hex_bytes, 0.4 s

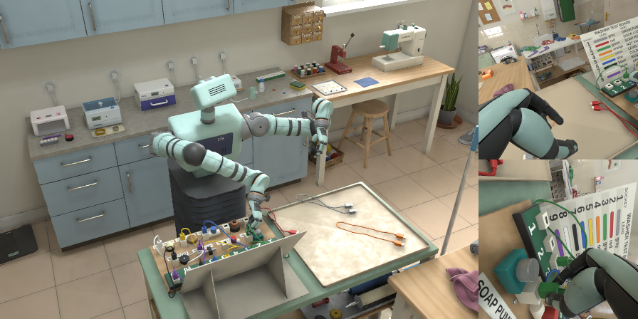R 7 1256 1400, -49 81 -31, 32 -16 -93, 1, tips 11 30 103, 13 49 105, 6 37 53. L 284 1077 1677, -46 86 -21, -41 0 91, 16, tips 13 -19 105, 12 -59 105, 5 -36 62. Base. Camera 1320, -1 55 84, 100 2 0

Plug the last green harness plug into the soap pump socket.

81F7D980F800800800FFF81C7FE80B8008008008008008008007FC802800800800CD2800800800800800800800800800800800800
